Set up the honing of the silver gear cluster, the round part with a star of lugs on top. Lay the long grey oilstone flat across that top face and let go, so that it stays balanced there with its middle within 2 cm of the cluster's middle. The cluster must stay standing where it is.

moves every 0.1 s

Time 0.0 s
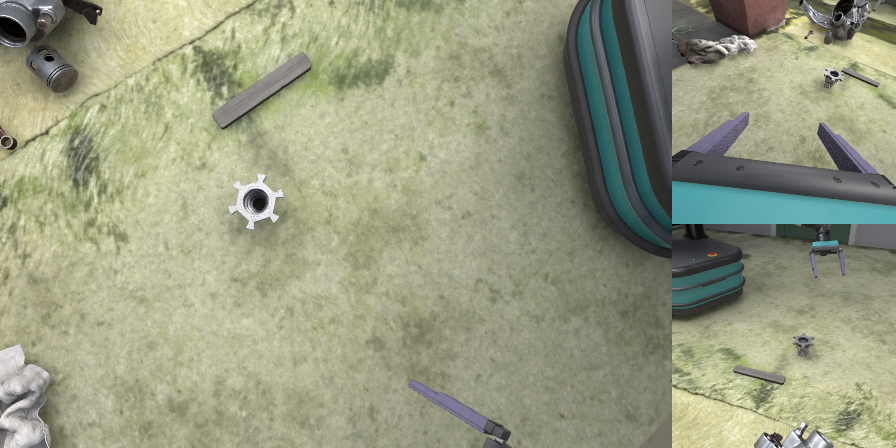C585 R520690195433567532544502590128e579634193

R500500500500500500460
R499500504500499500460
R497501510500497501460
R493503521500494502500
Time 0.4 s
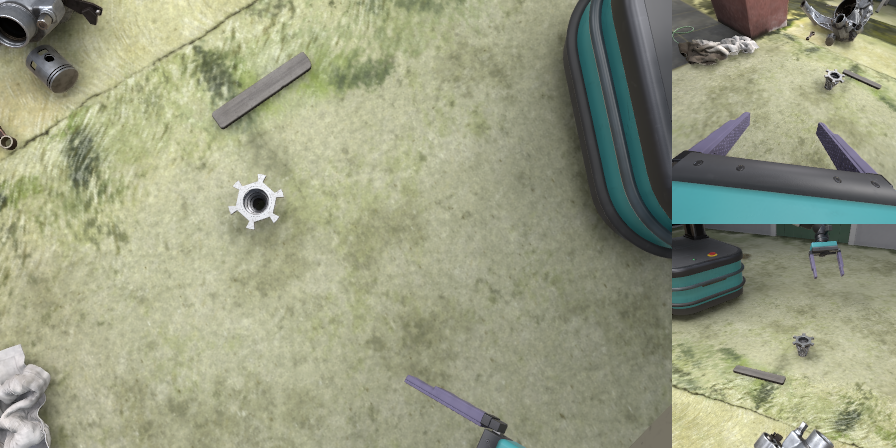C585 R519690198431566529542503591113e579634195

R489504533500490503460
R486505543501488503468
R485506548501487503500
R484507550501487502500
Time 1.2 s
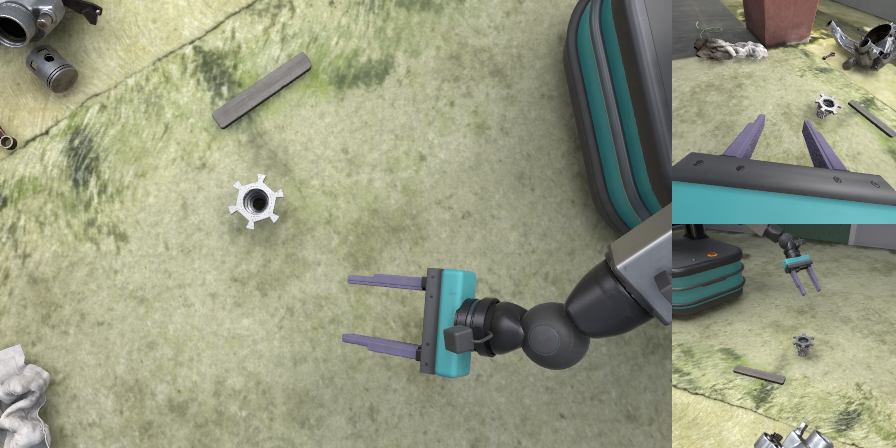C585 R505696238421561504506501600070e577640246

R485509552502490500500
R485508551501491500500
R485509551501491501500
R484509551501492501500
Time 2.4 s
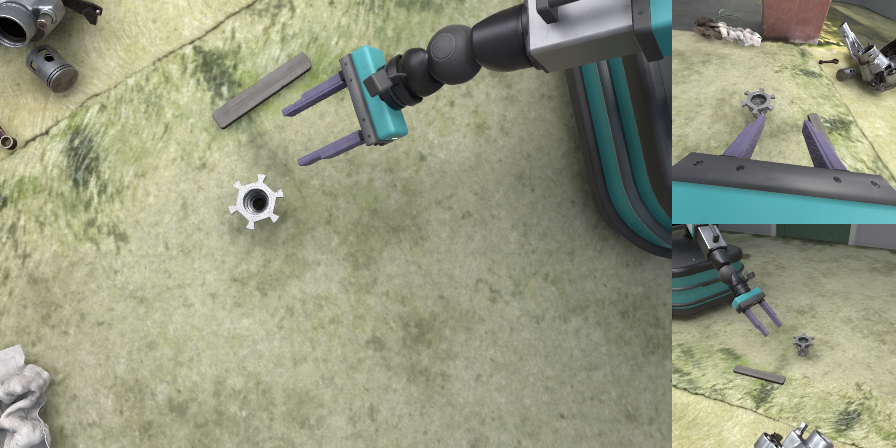C585 R483710303424560474467499594070e558652318

R483516549500491501500
R482518547500490501500
R482521545500489501500
R482523540500489500500
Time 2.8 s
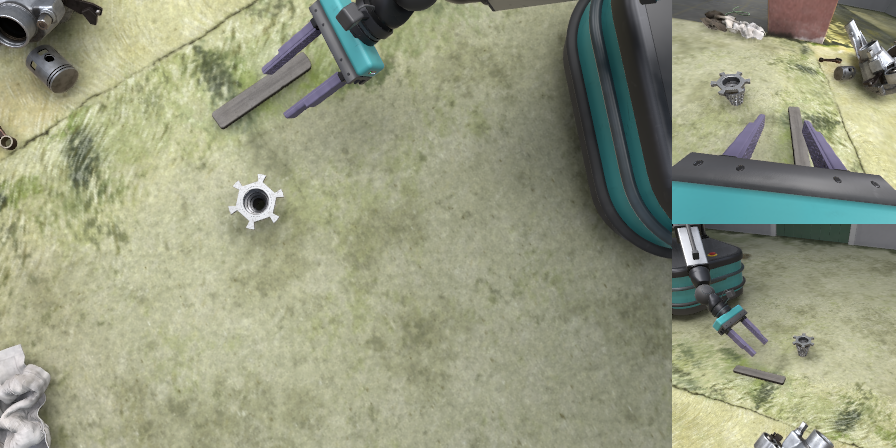C585 R475718323428559462452499588070e547661342

R484525531500489500500
R487522519500491500500
R491517508500494499500
R496511501500496499500
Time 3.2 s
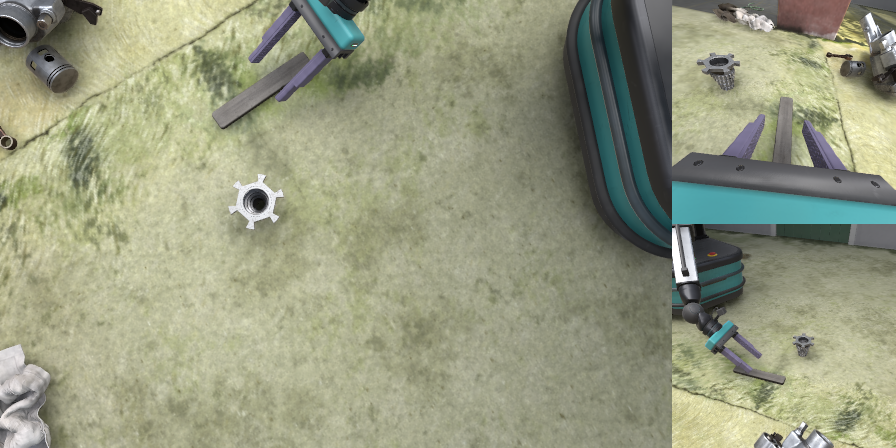C585 R470727330434559453442500581070e536670356

hold
R500501500
R500500500500500500500
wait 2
R497503499
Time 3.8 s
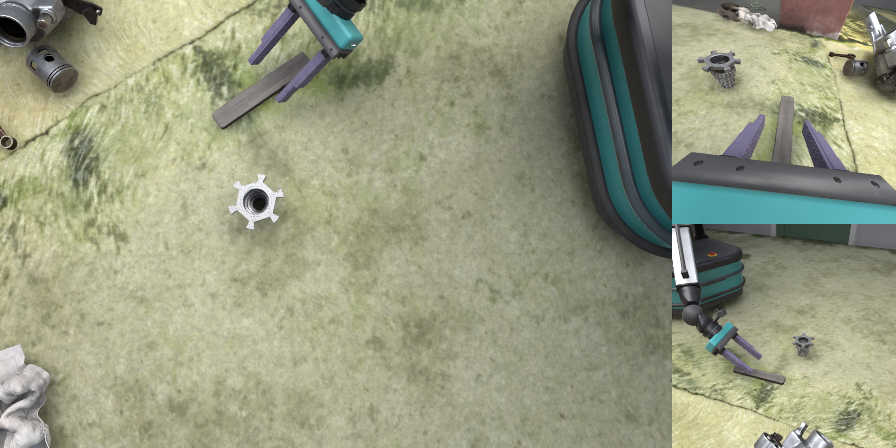C585 R470727329435559452441500581070e535671357

R493507497
R491512496
R490515496
R492515497
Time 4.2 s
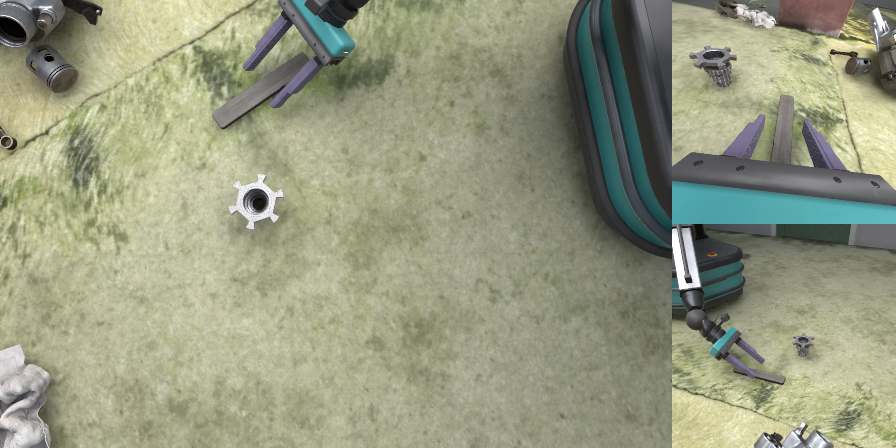C585 R467732328435559452441500581070e532676356

R495512498
R498508499
R499505499
hold
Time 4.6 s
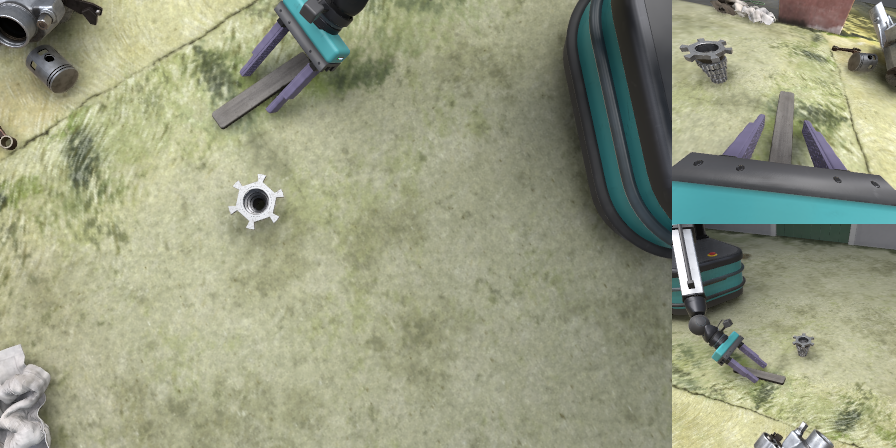C585 R465736327435559452441500581070e530679355

R500501500
R500500500500500500460
R500500500500500500460
R500500500500500500460
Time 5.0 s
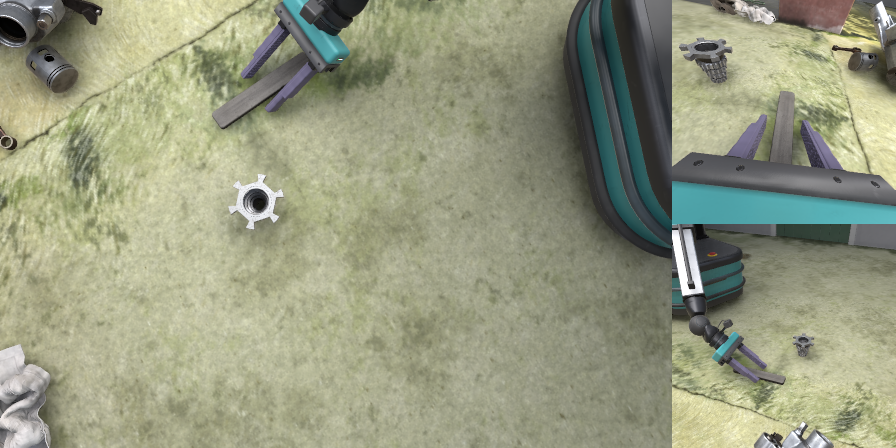C585 R465736327435559452441500581053e530680355

R500500500500500500460
R500500500500500500460
R500500500500500500490
R500500500500500500490
R500500500500500500490
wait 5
R500494500
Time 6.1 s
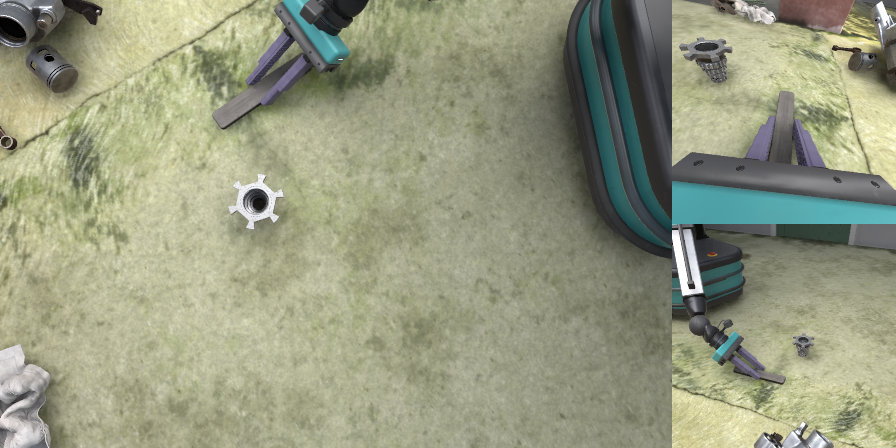C585 R465736327435559452441500581034e530680355

R500485499
R500472495
R500462489
R500456479
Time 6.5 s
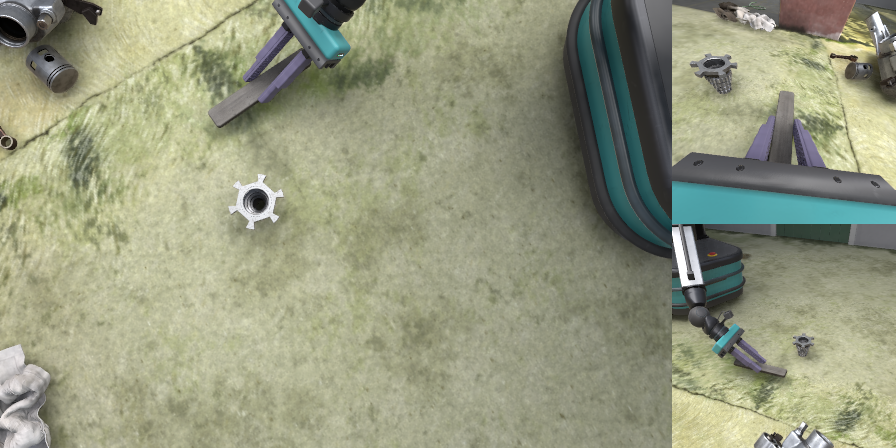C585 R466726325435559452441500581034e531670353

R500458470
R500464461
R500472455
R499480451
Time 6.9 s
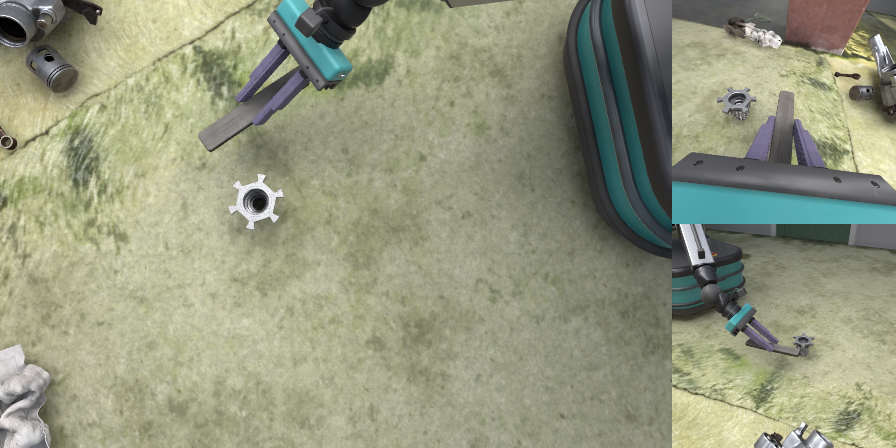C585 R466710309435559453441500581034e532655339

R500487449
R500494447
R500499448
R500505455
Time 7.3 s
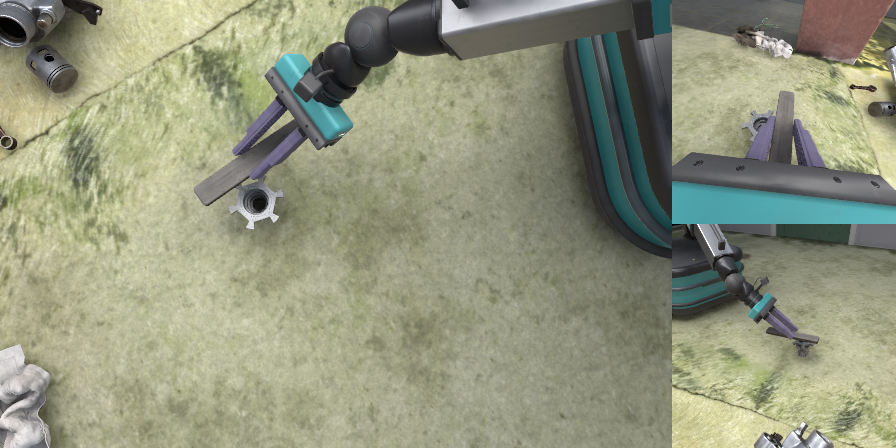C585 R466707287435559453441500581034e533653320

R500509464
R500510476
R500508486
R500504495
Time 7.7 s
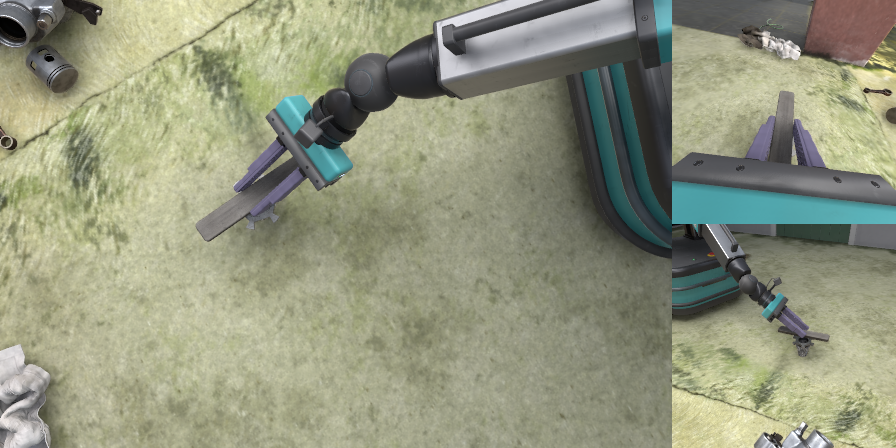C585 R466711275435559452441500581034e533656310

hold
R500499500
hold
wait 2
R500502500
